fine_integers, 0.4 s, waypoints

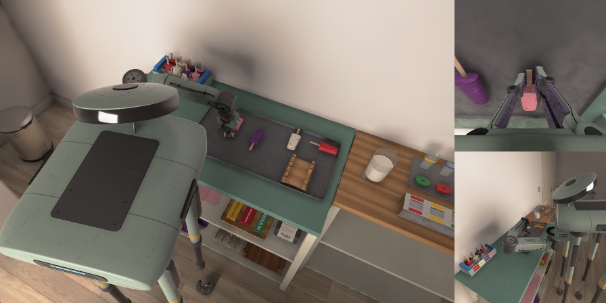R 568 -180 29, 22 -5 -97, 22 98 0, 18. Base. Camera -370 -362 1124, 60 12 -79, 22 -98 2
56801,-18013,2938,3177,28990,-331,1815,0,0,0

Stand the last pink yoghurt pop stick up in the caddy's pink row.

56801,-18012,2938,3050,29003,-317,720,1,6,0
